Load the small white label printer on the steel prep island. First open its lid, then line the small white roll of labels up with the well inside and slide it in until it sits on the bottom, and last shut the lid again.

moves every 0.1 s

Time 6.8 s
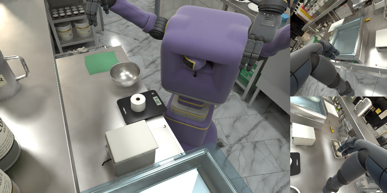C546 R456591445500600501462501408083t517489604i526592607m507592607e453601516 L572587371500600501538499592083t517511604i526408607m507408607e640585414

R502499501 L501499501
R509506492497501502500
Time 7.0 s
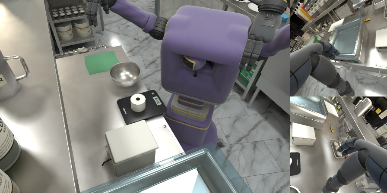C546 R456592444500600500461500408083t517489604i526592607m507592607e453601516 L572587371500600501538499592083t517511604i526408607m507408607e640585414

R521517477493502504500
R529525468490502505500
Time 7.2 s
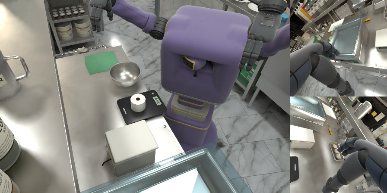C546 R460595440498600496460495408083t517489604i526592607m507592607e453602515 L572587371500600501538499592083t517511604i526408607m507408607e640585414

R532527466489502506500
R531527466489502506500e499503489
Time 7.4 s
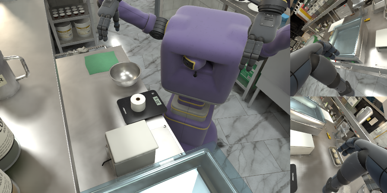C546 R466601432493599488459486410083t517489604i526592607m507592607e452604514 L572588371500600501538499592083t517511604i526408607m507408607e640585414

R532527466489502506500e502499485
R531527467489502506500e503498481
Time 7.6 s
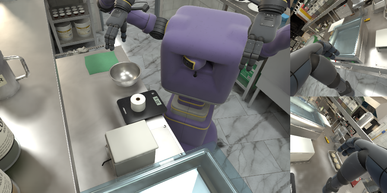C546 R472607424488597480458477412083t517489604i526592607m507592607e452604511 L572588371500600501538499592083t517511604i526408607m507408607e640585414

R531527466489502506500
R531527466489502505500
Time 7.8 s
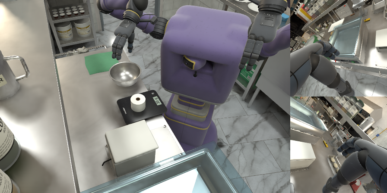C546 R480615414481594471458466416083t517489604i526592607m507592607e453603506 L572587371500600501538499592083t517511604i526408607m507408607e640585414

R531528466490502505500
R531527466490502506500e513497463
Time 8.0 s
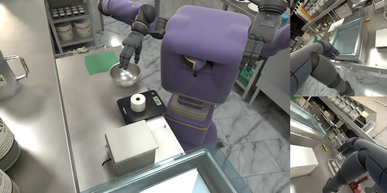C546 R486621406477591465458458420083t517489604i526592607m507592607e455603498 L572588371500600501538499592083t517511604i526408607m507408607e640585414

R531527466489502506500e517497460
R531527467489502506500e520501456
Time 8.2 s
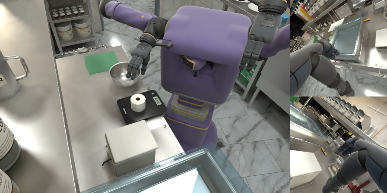C546 R493627398472586458459450424083t517489604i526592607m507592607e459602490 L572588371500600501538499592083t517511604i526408607m507408607e640585414

R530527467489502506500e523504454
R530528466489502506500
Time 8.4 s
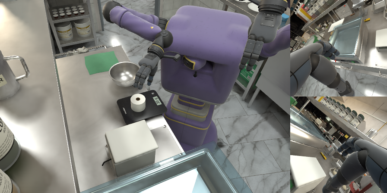C546 R499633390467581452460442429083t517489604i526592607m507592607e464602480 L572587371500600501538499592083t517511604i526408607m507408607e640585414

R530528466489502506500
R530528466489503506500e534516453
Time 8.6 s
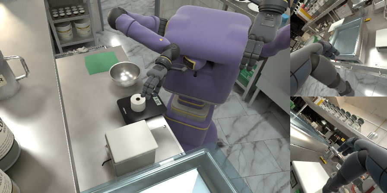C546 R505639382463576446461435435083t517489604i526592607m507592607e470605470 L572588371500600501538499592083t517511604i526408607m507408607e640585414

R530528466489503506500e538519455
R528527467489502506500e538522460
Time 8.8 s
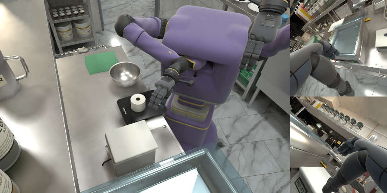C546 R510644376459571443462429440083t517489604i526592607m507592607e478609460 L572588371500600501538499592083t517511604i526408607m507408607e640585414

R524528470489502506500
R515529476489502506500
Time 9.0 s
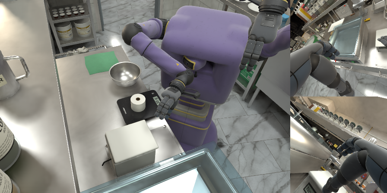C546 R516652368454562437466422448083t517489604i526592607m507592607e486614452 L572588371500600501538499592083t517511604i526408607m507408607e640585414

R505528482490502505500
R495529488490502505500e507538486
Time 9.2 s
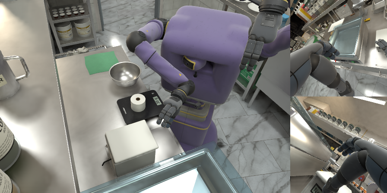C546 R516658364450555433468417455083t517489604i526592607m507592607e491621448 L572587371500600501538499592083t517511604i526408607m507408607e640585414

R488529493490502506500e498545491
R488522497492502504500e495535496
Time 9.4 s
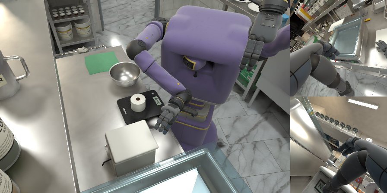C546 R513664362447549431471413461083t517489604i526592607m507592607e490630446 L572587371500600501538499592083t517511604i526408607m507408607e641585414

R494509500e498516499
hold
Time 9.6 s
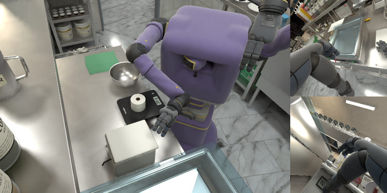C546 R512666362446547430471412463083t517489604i526592607m507592607e490634445 L572587371500600501538499592083t517511604i526408607m507408607e641585414

hold
hold
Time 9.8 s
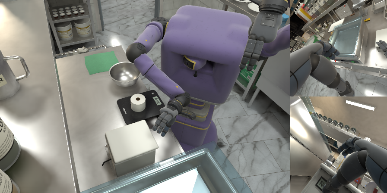C546 R513665362446547430471412463083t517489604i526592607m507592607e490634446 L572587371500600501538499592083t517511604i526408607m507408607e641585414

hold
hold
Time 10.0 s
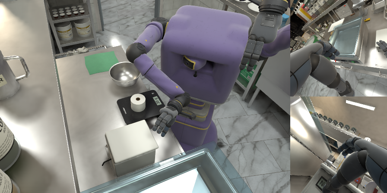C546 R512666362446547430471412463083t517489604i526592607m507592607e490634446 L572588371500600501538499592083t517511604i526408607m507408607e641585414

R499497502
hold
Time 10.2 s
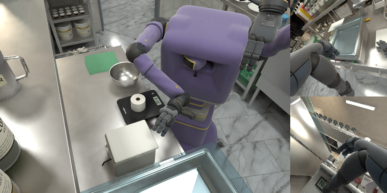C546 R512665362446547430471412463083t517489604i526592607m507592607e490634446 L572588371500600501538499592083t517511604i526408607m507408607e641585414

hold
R498499500
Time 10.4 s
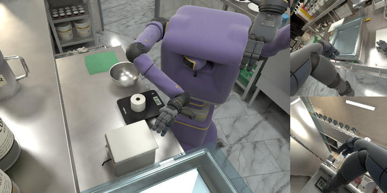C546 R512665362446547430471412463083t517489604i526592607m507592607e489634446 L572588371500600501538499592083t517511604i526408607m507408607e641585414

R491500498e493507502
R483500495e488512504
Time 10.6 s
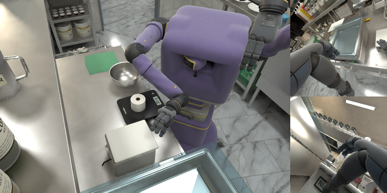C546 R510666361446547430471412463083t517489604i526592607m507592607e488634446 L572588371500600501538499592083t517511604i526408607m507408607e640585414

R480501494500499501500e487510505
R481500494
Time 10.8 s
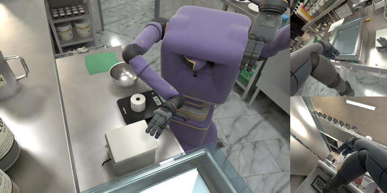C546 R505666359446547430472412463083t517489604i526592607m507592607e485636447 L572588371500600501538499592083t517511604i526408607m507408607e640585414

R485498496
R491496497
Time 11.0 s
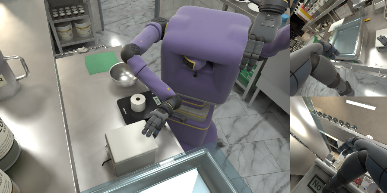C546 R503666359446547430472412463083t517489604i526592607m507592607e483637448 L572588371500600501538499592083t517511604i526408607m507408607e640585414

R495492499
R498488501
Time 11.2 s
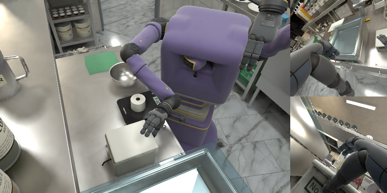C546 R501664358446547430472412463083t517489604i526592607m507592607e483636449 L572588371500600501538499592083t517511604i526408607m507408607e640585414

R500484502
R501479501
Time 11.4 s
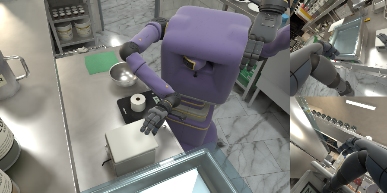C546 R501661358446547430472412463083t517488604i526592607m507592607e482635449 L572588371500600501538499592083t517511604i526408607m507408607e640585414

R500474501e500485502
R498470500e500482503
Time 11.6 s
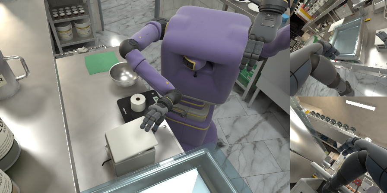C546 R501657358446547430472412463083t517488604i526592607m507592607e482631450 L572588371500600501538499592083t517511604i526408607m507408607e640585414

R494465499e497483505
R490462497e495482507
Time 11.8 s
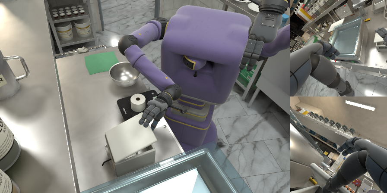C546 R500648357446547430472412463083t517488604i526592607m507592607e481627451 L572587371500600501538499592083t517511604i526408607m507408607e641585414

R485461495t500501500
R482463493
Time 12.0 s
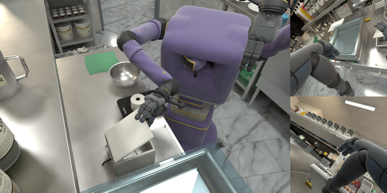C546 R496640356447547430472412463083t517488604i526592607m507592607e480623453 L572588371500600501538499592083t517511604i526408607m507408607e640585414

R478466492t499502501
R476469491e496488507
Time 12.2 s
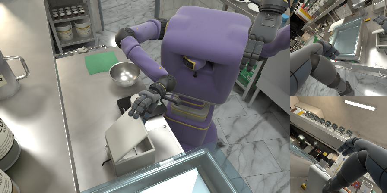C546 R493634354447547430472412462083t517488604i526592607m507592607e478621455 L572588371500600501538499592083t517511604i526408607m507408607e640585414

R472471490
R469475488
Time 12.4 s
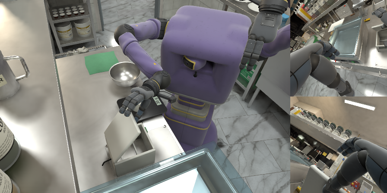C546 R485627351447547430472412463083t516489604i526592607m507592607e477618456 L572587371500600501538499592083t517511604i526408607m507408607e640585414

R467480487
R466484487
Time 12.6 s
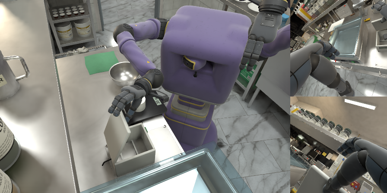C546 R478623348447547430472412463083t516489604i526592607m507592607e476618457 L572588371500600501538499592083t517511604i526408607m507408607e640585414

R469489489t500501500
R473493490500500501500
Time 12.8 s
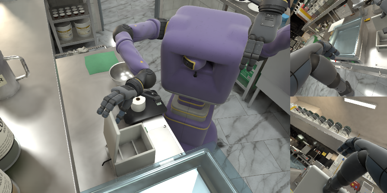C546 R471621345447547430472412462083t516490604i526592607m507592607e476618457 L572588371500600501538499592083t517511604i526408607m507408607e640585414

R480495492e504504495
R485497495e504502496
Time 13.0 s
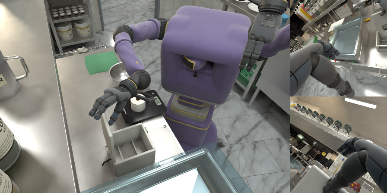C546 R467621343446547430472412462083t516490604i526592607m507592607e476619457 L572588371500600501538499592083t517511604i526408607m507408607e640585414

R489497497t501500500
R490498498
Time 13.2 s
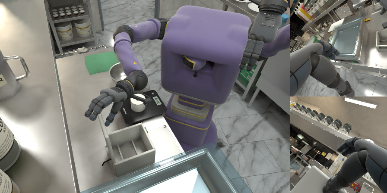C546 R464620342446547430472412462083t517489604i526592607m507592607e476619457 L572587371500600501538499592083t517511604i526408607m507408607e641585414

R494499499
hold
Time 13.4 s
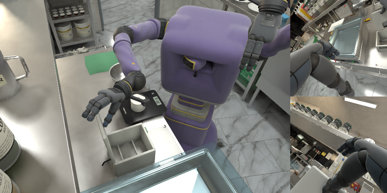C546 R463621342446547430472412462083t517489604i526592607m507592607e476620456 L572588371500600501538499592083t517511604i526408607m507408607e641585414

Rt500500499
hold
Rt499500500
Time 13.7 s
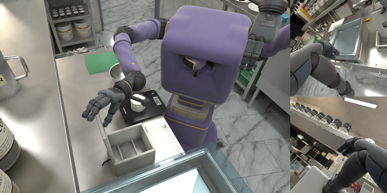C546 R463621342446547430472412463083t518490603i526592607m507592607e476620456 L572588371500600501538499592083t517511604i526408607m507408607e641585414

Rt499499501
hold
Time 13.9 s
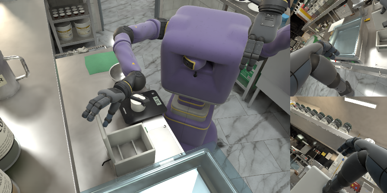C546 R463621342446547430472412463083t517489604i526592607m507592607e476620456 L572588371500600501538499592083t517511604i526408607m507408607e641585414

R502498502
hold
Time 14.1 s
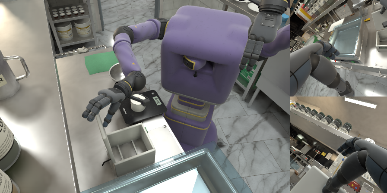C546 R463621342446547430472412463083t517488604i526592607m507592607e476620456 L572588371500600501538499592083t517511604i526408607m507408607e641585414

hold
hold
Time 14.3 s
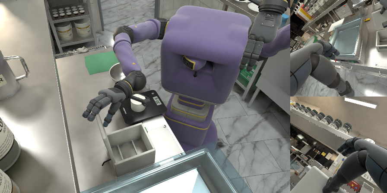C546 R464621342446547430472412463083t516489604i526592607m507592607e476620456 L572588371500600501538499592083t517511604i526408607m507408607e641585414

R503500509501493497500
R506502517502486494500
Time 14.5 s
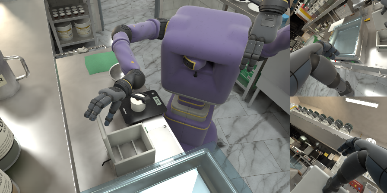C546 R465621344453549427472413460083t517489604i526592607m507592607e474619458 L572588371500600501538499592083t517511604i526408607m507408607e640585414

R506502521502483493500
R508503521501482493500e475499525
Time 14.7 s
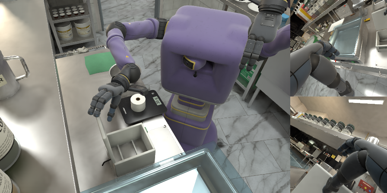C546 R466622348465552422474415455083t517489604i526592607m507592607e467619464 L572587371500600501538499592083t517511604i526408607m507408607e641585414

R508504520502482493500
R508504520502482493500
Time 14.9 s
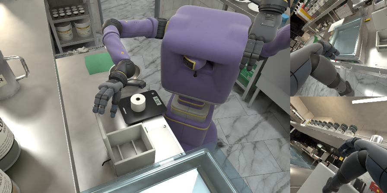C546 R469623352479554419476417451083t517489604i526592607m507592607e462618470 L572587371500600501538499592083t517511604i526408607m507408607e641585414

R508505520503482493500
R507507520503482493500
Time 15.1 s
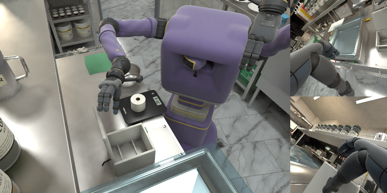C546 R471625356493557418478419446083t517489604i526592607m507592607e458620476 L572588371500600501538499592083t517511604i526408607m507408607e641585414

R507506520503482493500
R507509520504483493500
